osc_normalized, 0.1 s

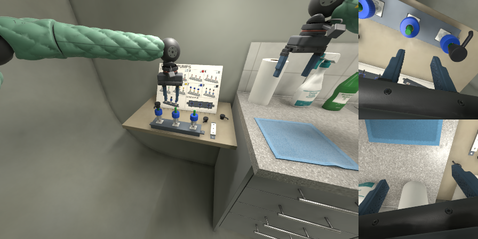R 599 -487 301, 0 0 -100, 0 100 0, 110. L 700 -13 165, 0 0 -100, 18 98 0, 46. Camera 148 -10 427, 81 -6 -58, -8 -100 0

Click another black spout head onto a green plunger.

[-0.001, -0.001, 0.000, 0.000, 0.000, 0.000, -1.00, 0.008, -0.139, -0.047, 0.000, 0.000, 0.000, 0.16]
